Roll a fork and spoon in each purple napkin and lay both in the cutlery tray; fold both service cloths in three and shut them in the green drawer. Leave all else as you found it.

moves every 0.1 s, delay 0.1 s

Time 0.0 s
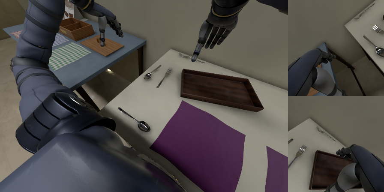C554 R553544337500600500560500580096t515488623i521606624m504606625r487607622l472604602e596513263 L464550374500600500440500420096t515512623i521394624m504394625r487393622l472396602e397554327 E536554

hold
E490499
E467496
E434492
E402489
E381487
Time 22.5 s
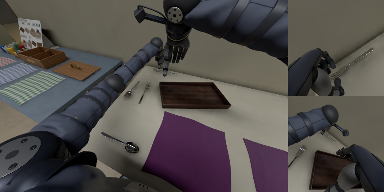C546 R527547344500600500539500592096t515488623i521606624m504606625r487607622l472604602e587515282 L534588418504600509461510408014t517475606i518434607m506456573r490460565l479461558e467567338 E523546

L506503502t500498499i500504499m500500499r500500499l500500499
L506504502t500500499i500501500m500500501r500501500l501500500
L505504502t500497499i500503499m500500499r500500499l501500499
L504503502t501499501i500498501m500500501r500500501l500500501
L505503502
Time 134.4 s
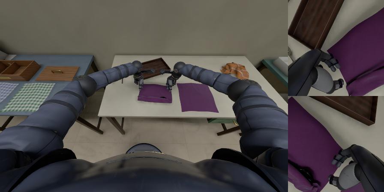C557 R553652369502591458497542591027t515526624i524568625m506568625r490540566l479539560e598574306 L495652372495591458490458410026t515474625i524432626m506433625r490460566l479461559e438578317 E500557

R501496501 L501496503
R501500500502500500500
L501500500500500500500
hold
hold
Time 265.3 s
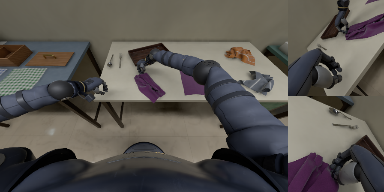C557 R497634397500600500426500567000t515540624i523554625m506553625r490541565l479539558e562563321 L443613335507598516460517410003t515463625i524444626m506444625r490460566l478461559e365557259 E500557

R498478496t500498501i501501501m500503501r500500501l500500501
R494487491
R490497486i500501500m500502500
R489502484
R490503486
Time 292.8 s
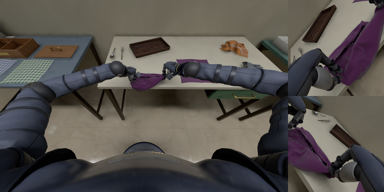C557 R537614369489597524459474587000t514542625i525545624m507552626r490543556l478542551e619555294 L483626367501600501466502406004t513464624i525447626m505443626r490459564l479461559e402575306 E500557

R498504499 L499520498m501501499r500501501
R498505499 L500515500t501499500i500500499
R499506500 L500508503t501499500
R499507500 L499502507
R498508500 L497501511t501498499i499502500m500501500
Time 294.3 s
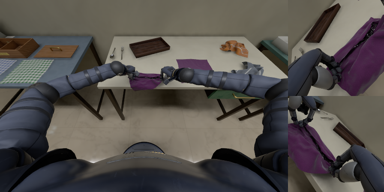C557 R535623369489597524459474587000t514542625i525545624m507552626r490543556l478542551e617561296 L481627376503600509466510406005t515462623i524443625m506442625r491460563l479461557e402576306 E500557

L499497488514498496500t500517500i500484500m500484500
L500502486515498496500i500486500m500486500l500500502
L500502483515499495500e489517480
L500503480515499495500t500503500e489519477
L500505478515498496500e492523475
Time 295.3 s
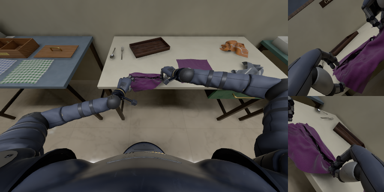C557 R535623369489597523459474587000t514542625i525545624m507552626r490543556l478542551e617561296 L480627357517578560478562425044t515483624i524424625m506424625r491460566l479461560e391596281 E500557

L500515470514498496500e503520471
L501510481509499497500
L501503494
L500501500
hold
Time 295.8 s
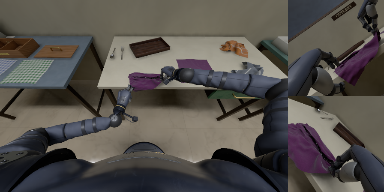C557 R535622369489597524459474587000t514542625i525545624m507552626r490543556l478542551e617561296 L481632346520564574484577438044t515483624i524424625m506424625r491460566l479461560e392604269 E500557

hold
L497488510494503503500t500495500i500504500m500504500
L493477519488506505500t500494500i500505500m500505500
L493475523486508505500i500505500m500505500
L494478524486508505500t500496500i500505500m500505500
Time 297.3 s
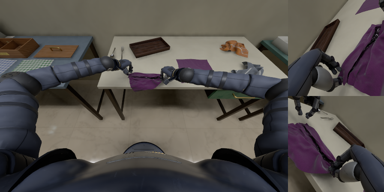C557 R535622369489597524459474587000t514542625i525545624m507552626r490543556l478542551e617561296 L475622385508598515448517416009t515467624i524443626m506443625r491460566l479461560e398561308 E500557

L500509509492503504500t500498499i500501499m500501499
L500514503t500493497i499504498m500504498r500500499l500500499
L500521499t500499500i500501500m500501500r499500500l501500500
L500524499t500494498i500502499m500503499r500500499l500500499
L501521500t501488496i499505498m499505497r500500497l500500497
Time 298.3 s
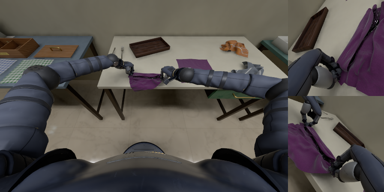C557 R535622369489597524459474587000t514542625i525545624m507552626r490543556l478542551e617561296 L475634392502600503441503419000t515456622i523448624m506449623r490460561l479460556e410563314 E500557

L501501516500503500500t500498500i500502500m500501500l500500498
L501501516500503500500t500499500m500500501r500499497l500500498
L500501515500503500500l500500498
L500501514500503500500t500499500l500499499
L500501511500503500500t500501500i500501500m500499500r499499500
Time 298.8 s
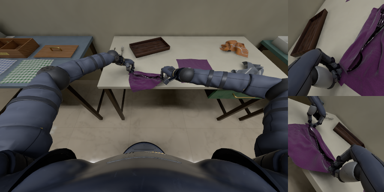C557 R535622369489597524459474587000t514542625i525545624m507552626r490543556l478542551e617561296 L476634400502600502437503423000t515457622i523449624m506449624r491459558l479460552e417566317 E500557

L499499507501503500500t500502500i500500501r499499501l500500501
L499488503501501500500t500503501i500497501m500496501r500500503e498490501
L498475500502498499500t500507501i501493500m500493501r500500504l501502503
L498468498502497498500t500508501i500491500m500491501r500501507l500502505
L498470495502497498500t500505501i500494500m500495501l500500504
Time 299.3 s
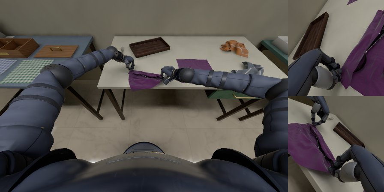C557 R535623369489597523459474587000t514542625i525545624m507552626r490543556l478542551e617561295 L476629403503600504435505424001t515461623i524446625m506445625r490459560l479460554e419564317 E500557

L499482491506495497500t500511501i500489501m500489501r500501503l500500503
L500495484509493495500t500517500i500483500m500484500r500500502
L501501474510492494500r500500501l500500502
L502501468509493494500t500508500
L505501462509493494500i500498500e471527475
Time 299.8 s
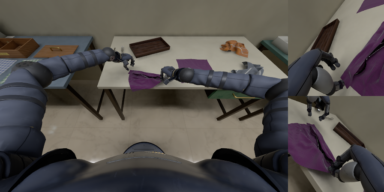C557 R535623369489597523459474587000t514542625i525545624m507552626r490543556l478542551e617561295 L475621396509598517444519419039t515480624i524426625m506426625r490460566l478461559e405558312 E500557

L505501457510492494500e473541469
L503501455511491494500
L503500453511491494500
L504500455511491494500
L505501459511491494500
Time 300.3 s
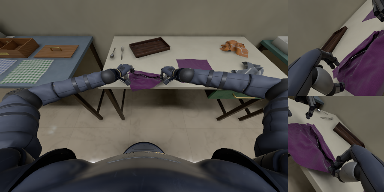C557 R535622369489597523459474587000t514542625i525545624m507552626r490543556l478542551e617561296 L478621373516591538460541418043t515482624i524424625m506424625r490460566l478460560e391577295 E500557

L505504464511492494500
L504507470512494495500e500527475
L503512474513495496500e503526476
L503517475513496496500e505527474
L504520477513496496500e508527474
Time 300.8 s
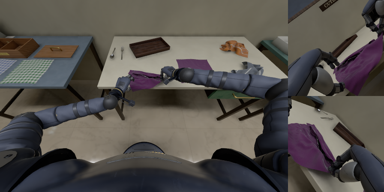C557 R535622369489597524459474587000t514542625i525545624m507552626r490543556l478542551e617561296 L480623355519578559476562426043t515482624i524424625m506424625r490460566l478460560e389593280 E500557

L504521479513496497500e511526476
L504517484510497498500e510519483
L502508493505499499500
L501502499
hold
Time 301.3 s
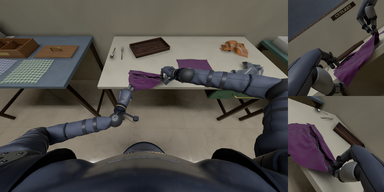C557 R535622369489597524459474587000t514542625i525545624m507552626r490543556l478542551e617561296 L482631346520564574484577438043t515482624i524424625m506424625r490460566l478460560e393604270 E500557

hold
L501508501507499498500t500508500i500492500m500492500
L503517501514498497500
L504519501515498497500
L504517502515499497500
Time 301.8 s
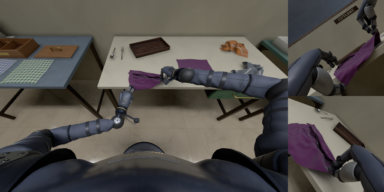C557 R535623369489597524459474587000t514542625i525545624m507552626r490543556l478542551e617561296 L482635346520556581486583446055t515488625i524418625m506418625r490460566l478460560e396608268 E500557

L504516503515499497500
L504514505516499496500
L503512506516499496500
L502510507515498497500
L501508508515498497500
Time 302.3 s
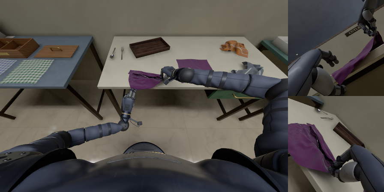C557 R535623369489597524459474587000t514542625i525545624m507552626r490543556l478542551e617561296 L485642349521528594493596473059t515490624i524416625m506416625r490460566l478460560e408615269 E500557

L501505509514499497500
L501502511508499498500
L500500515
L499498519500500500500
L500498520
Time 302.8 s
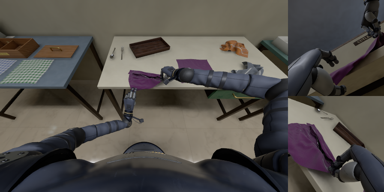C557 R535623369489597524459474587000t514542625i525545624m507552626r490543556l478542551e617561296 L485644355520509598498600492059t515490624i524416625m506416625r490460566l478460560e419618273 E500557

L500497517
L499496512
L500493506
L500490501
L500488499
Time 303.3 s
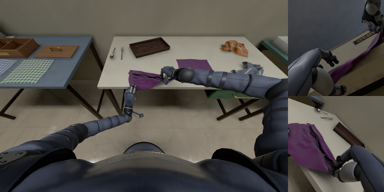C557 R535623369489597524459474587000t514542625i525545624m507552626r490543556l478542551e617561296 L485642363520509598498600491059t515490624i524416625m506416625r490460566l478460560e421617277 E500557

L499489499
L500491497
L500494494
L500495492
L500495492
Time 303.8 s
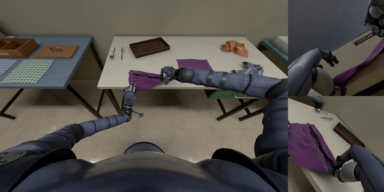C557 R535623369489597523459474587000t514542625i525545624m507552626r490543556l478542551e617561295 L485637361520509597498600491062t515493624i524416625m506416625r490460566l478460560e417616276 E500557

L500495494
L500494496
L500492497
L500491497e494496502
L500494498
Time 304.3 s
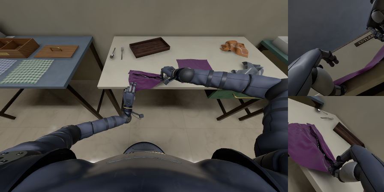C557 R535623369489597524459474587000t514542625i525545624m507552626r490543556l478542551e617561296 L485633359520509598498600491060t515491624i524416625m506416625r490460566l478460560e414616275 E500557

hold
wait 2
L500499500
Lt500498500
L500501501t500493500i500503500m500502500r500500499l501500499
Lt500496500m500503500r500501500l501501500
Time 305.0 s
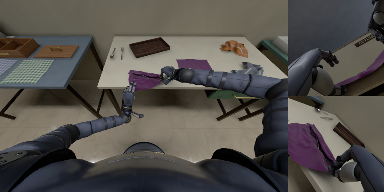C557 R535623369489597524459474587000t514542625i525545624m507552626r490543556l478542551e617561296 L485631358520509598498600491059t515490624i524416625m506416625r490460566l478460560e413615276 E500557

L500502500t500495500i500503500r500500499
L500502500t501487499i499507500m500507499r500500498l500500498
L500502500t500501500i500501500m500502500r500499500l500499500
L500502500t500493499i500505500m500505500r500500499l500500499
L500503499t499501500r500500502l500500501
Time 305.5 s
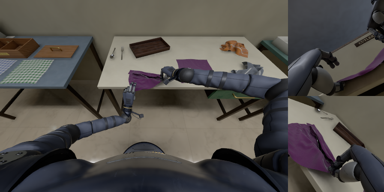C557 R535623369489597524459474587000t514542625i525545624m507552626r490543556l478542551e617561296 L485633358520509598498600491042t516479624i523422625m506422625r490460565l479461558e413615276 E500557

Lt500495500i500503500m500502500r500500501
L500502500t501487498i500507499m500506499r500500498l500500499
L500502500t500497500i500505500m500504500r500500501l500500501
L500502500i500504500m500504500r500500501
L500502499t499501500i500501500m501500500r500500501l500500501
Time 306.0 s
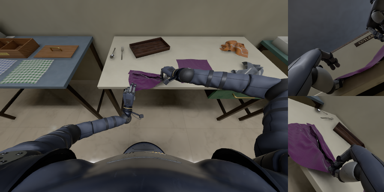C557 R535623369489597524459474587000t514542625i525545624m507552626r490543556l478542551e617561296 L485634358520509598498600491027t516471623i523430625m506428625r490460565l478461559e414615276 E500557

L500502499t500489498i500505499m500504499r500500498l501500498
L500503500t500498500i500504500m500504500r499500500l501500500
L500503500t500500501m500503501r500500501
L500502500t500501502i500503501m500503501r500500501l500500501
L500502500i500504501m500504501
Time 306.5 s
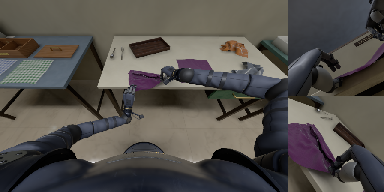C557 R535623369489597524459474587000t514542625i525545624m507552626r490543556l478542551e617561296 L485635358520509598498600491022t515470624i523434625m506433625r490460566l479461559e415616276 E500557

L500502499t500496500i500505500m500505500
L499502499t500496500i500505500m500505500
L499503500t500494498i500504499m500503499
L500503500t501486495i499507497m500506497r500500497l500500498
L500502500t500496500i500505500m500505500r500499500l501500500
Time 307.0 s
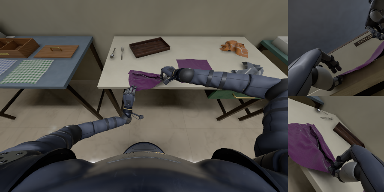C557 R535623369489597524459474587000t514542625i525545624m507552626r490543556l478542551e617561296 L485637358520509598498600491011t515466624i524441626m506439625r490460566l479461560e415616275 E500557

L500502500t499501502i500502501m500503501r500500501l500500501
L500502499t499503502i501502501m500502501l500500501
Lt500498501i500505500m500504500
L500500500t500496500i500505500m500505500
Lt500496500i500505499m500505500
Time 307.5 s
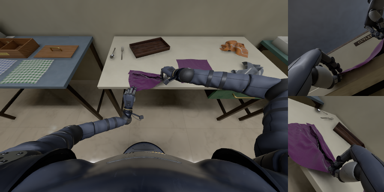C557 R535623369489597524459474587000t514542625i525545624m507552626r490543556l478542551e617561296 L485638358520509598498600491000t515461624i524447626m506445625r490460566l479461560e416616275 E500557

Lt500494500i500505499m500505500
Lm500505500
Lt500493499i499502500m500503499
Lt501483494i497508497m499509495r500500498l500500499
Lt503470488i495514494m498516492r500500497l501500497
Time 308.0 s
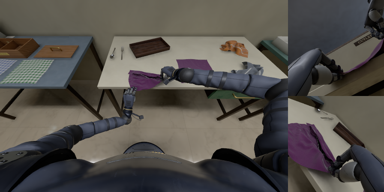C557 R535623369489597524459474587000t514542625i525545624m507552626r490543556l478542551e617561296 L485638358520509598498600491000t515460626i525450626m507448627r490460566l479461560e416616275 E500557

Lt504465485i494517493m498519490r500500497
Lr500500497l501499497
Lt504465484r500500497
Lr500500497l500500498
Lr500500497l500500498
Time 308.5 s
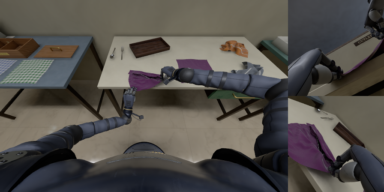C557 R535623369489597524459474587000t514542625i525545624m507552626r490543556l478542551e617561296 L485638358520509598498600491000t514459626i525452625m506449627r490460562l479460556e416616275 E500557

Ll500500498
Lr500499497l500499498
Ll500499498
R500499499 L500498501498500501500l500499498
R501498498501501500500 L499492503492500502500r500499499
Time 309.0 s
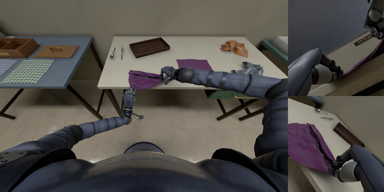C557 R535623369489597524459474587000t514542625i525545624m507552626r490543556l478542551e617561296 L485638358520509598498600491000t514458626i525452625m506449627r490459558l478459552e416616275 E500557

R501497497502502501500 L499487505487501503500l500499499
R501497496502502501500 L500486505486501503500r499499499
R501498496501502500500 L500485505486501503500r499499499
R502498497501502501500 L500485505485501503500r499498499
R502497497502502501500 L500486506485501503500
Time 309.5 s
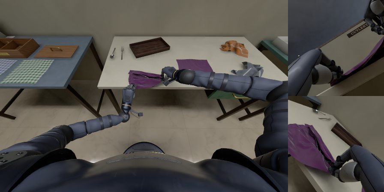C557 R535621368489596526461471588000t514542625i525545624m507552626r490543556l478542551e618562294 L485632360520531593493595470000t514457625i525452625m506449627r490458556l478458551e407612274 E500557

R501497497502502501500 L500486506486502503500i494514493r500499500
R501497497502502501500 L500486505486502504500
R501498497502502500500 L500485506485501504500t504467485e490487511
R502498497502502500500 L500486506485501503500e492485515
R502497497501502501500 L501486506485501503500e493484517
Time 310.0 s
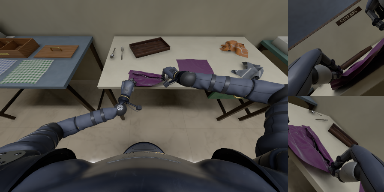C557 R536620366488595530465468588000t514542625i525545624m507552626r490543556l478542551e619564292 L485625363519557580486582445000t514456625i524451625m506449627r490457556l478458551e400606277 E500557

R501497497501501501500 L501489505488501503500
L500495502493501502500
L500499500
hold
hold
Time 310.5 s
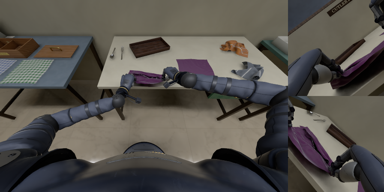C557 R536619365488594532467466588000t514542625i525545624m507552626r490543556l478542551e620564291 L485621365518571568481570431000t514456625i524451625m506449627r490457556l478458551e398601282 E500557

hold
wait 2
R501495502499502500500 L498494505496501501500
R503491503498504499500 L497487510491502502500
R503490504497505499500e497490506 L498484512489503503500
R502490505497505499500e497489507 L498485511489503504500
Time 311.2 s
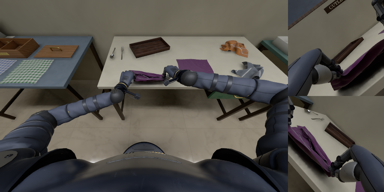C557 R537616366490595531470468590000t514542625i525545624m507552626r490543556l478542551e620563292 L484618367517577561479564426000t514456625i524450625m506449627r490457556l478458551e397597286 E500557

R502490506497505499500 L498486512489503504500
R503490507497505499500 L499486513489503503500
R503489508498504499500 L499487513489503503500
R502490507498504499500 L499488514489503503500
R501491508497504499500 L500489514490502503500
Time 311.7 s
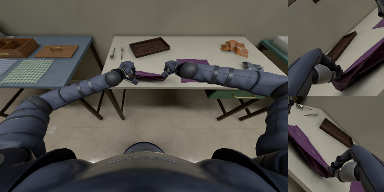C557 R539611370494596526478473594000t514542625i525545624m507552626r490543556l478542551e618558295 L484611374515589543470546416000t514455625i524450625m506449627r490457556l478458551e396584296 E500557

R501492509496504499500 L500490515490501503500
R502492511496504499500 L500490516491501504500
R501491511496503499500 L500490516491501504500e509478516
R501491512496503499500 L500491517491501503500
R501491513496503499500 L499491518491501503500
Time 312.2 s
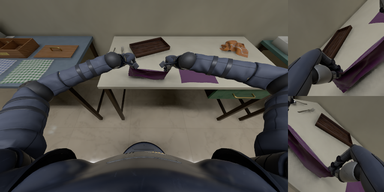C557 R539606375497598519484480597000t514542625i525546624m507552626r490543556l478542551e614555299 L484606382510596526466528410000t514455625i525450626m506449627r490457556l478458551e400573306 E500557

R501493514496504499500 L499492518491501504500
R501493514497503500500 L500492518492501504500
R501496508498502500500 L499495511495500502500
L499498503
L499500500
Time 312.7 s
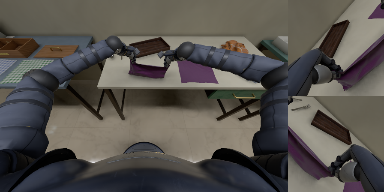C557 R539603381498599514489486598000t514542625i526546624m507552626r490543556l478542551e610552303 L484602389505599512463513408000t514455625i525450626m506449627r490457556l478458551e408565312 E500557

hold
hold
hold
hold
hold
